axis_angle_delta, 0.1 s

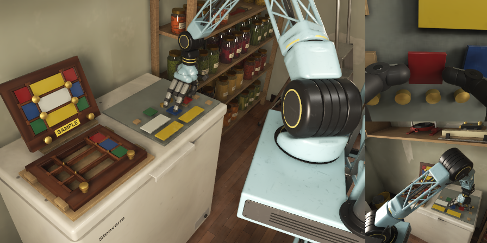R 561 -464 892, 2 7 -100, 26 96 7, 39, tips 0 -32 158, 30 112 167, 0 30 160, -30 104 172. Base. Camera 141 690 1649, 28 -76 -58, -93 -37 4

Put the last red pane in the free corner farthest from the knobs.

position: 0.0 0.1 0.2; gripper: 2.5; thumb: 0.0 1.0 -0.4; index: 0.0 -0.5 0.3; middle: 0.0 -1.6 -0.7; ring: 0.0 -0.5 0.3
